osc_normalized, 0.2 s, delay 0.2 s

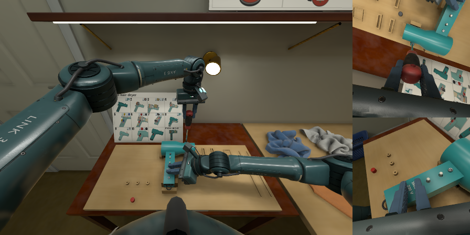R 373 25 815, 21 79 -57, 97 -26 0, 14. L 538 -57 973, 0 0 -100, -11 99 0, 31. Base. Head 0 38. Camera 115 0 1289, 79 0 -61, 0 -100 0

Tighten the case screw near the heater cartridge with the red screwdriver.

[0.000, 0.000, 0.000, 0.000, 0.000, 0.000, 0.74, -0.009, 0.004, 0.000, -0.004, -0.002, -0.700, 1.00, 0.000, 0.000, 0.000, 0.000, 0.000]
